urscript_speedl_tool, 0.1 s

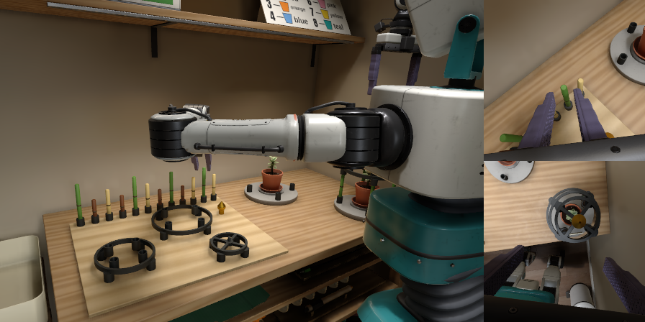R 466 52 1022, 0 100 0, 96 0 28, 128. L -118 331 1047, 3 76 65, 100 0 -4, 30. Base. Camera 483, 1 28 96, 100 -5 0

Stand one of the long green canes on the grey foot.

speedl(in_tool([0.000, 0.000, 0.000, 0.00, 0.00, 0.00]), a=5) # right
rq_move(0) # right
speedl(in_tool([-0.003, 0.002, 0.064, 0.00, 0.00, 0.00]), a=5) # left
rq_move(194) # left
set_base([0.000, 0.000, 0.00])
